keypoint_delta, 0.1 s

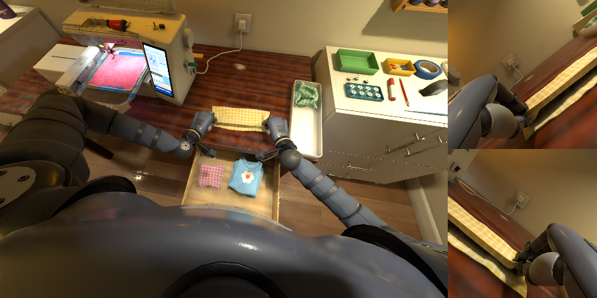R 184 574 384, -10 78 62, -9 -63 77, 0, tips 13 50 122, 23 51 126, 1 52 126, -13 47 122, -27 49 109. L -45 572 403, 27 78 57, -33 63 -70, 0, tips 16 -43 124, 21 -52 126, 6 -47 125, -12 -47 121, -28 -49 109. Base. Camera 803, 0 91 42, 100 0 0

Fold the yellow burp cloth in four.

R500500500t505519490i497486494m503492495r500504500l499504500 L500500500t502475487i498515493m499503497r499496501l499495501 B500500500
